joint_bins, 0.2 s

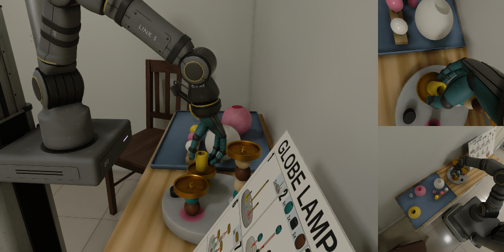R joints 41 22 29 109 -4 44 -45, 435 -85 97, -36 -25 -90, 75 50 -44, 40, tips 13 13 104, 18 65 105, 3 66 105. Torso joints 505. Base. Camera 479 -659 410, -12 92 -38, 99 12 -3

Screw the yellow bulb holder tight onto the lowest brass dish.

140 136 146 122 122 145 50 129 128 128 128 128 128 128 128 128 128 128 128 128 128
